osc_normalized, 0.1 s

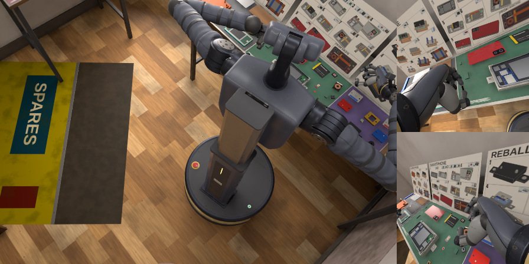R 486 -219 958, -8 79 -61, 99 11 0, 26, tips 16 18 106, 16 76 108, 6 44 75, -10 40 66, -21 39 59. L 414 204 889, -3 -14 -99, -100 -3 4, 7, tips 18 -30 106, 18 -61 108, 6 -44 66, -10 -41 59, -22 -41 53. Base. Camera -596 -141 2164, 33 22 -92, 62 -79 4

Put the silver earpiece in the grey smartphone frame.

[0.000, 0.000, 0.000, 0.000, 0.000, 0.000, 0.45, 0.000, 0.000, 0.000, 0.000, 0.000, 0.000, 0.000, 0.000, 0.000, 0.000, 0.000, 0.000, 0.000, 0.000, 0.000, 0.003, -0.147, -0.008, 0.005, 0.016, -0.059, 0.91, 0.000, 0.000, 0.000, 0.000, 0.000, 0.000, 0.000, 0.000, 0.000, 0.000, 0.000, 0.000, 0.000, 0.000, 0.000, 0.000, 0.000, 0.000]
